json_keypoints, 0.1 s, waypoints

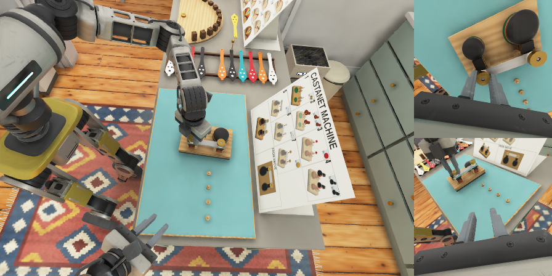R 446 -147 151, 28 77 -57, 94 -34 0, 29. L 440 146 96, 0 0 -100, 90 -44 0, 25. Base. Camera 538 -186 745, -7 47 -88, 95 29 8
{"right": {"points": [412.5, -239.2, 220.3, 423.2, -138.5, 151.5, 469.1, -155.2, 151.5]}, "left": {"points": [439.7, 146.8, 215.5, 460.3, 136.6, 95.6, 419.6, 156.4, 95.4]}, "base": [0.0, 0.0, 0.000]}

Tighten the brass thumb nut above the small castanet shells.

{"right": {"points": [411.8, -240.1, 220.1, 422.5, -139.4, 151.3, 468.4, -156.1, 151.3]}, "left": {"points": [440.3, 146.8, 215.3, 447.9, 130.3, 95.4, 432.8, 162.6, 95.3]}}
